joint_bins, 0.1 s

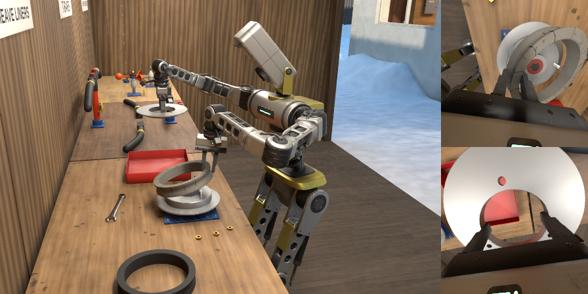R joints 98 81 -74 92 -88 114 28, 376 -480 249, 0 0 -100, -27 -96 0, 104. L joints 85 33 -74 112 -94 99 -41, 409 85 169, 11 -6 -99, 87 -47 12, 26. Torso joints 422. Base. Camera 1026 1362 753, -44 -84 -33, -89 46 0

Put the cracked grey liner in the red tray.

128 128 128 128 128 128 128 255 128 131 129 133 125 126 130 0 128 128 128 128
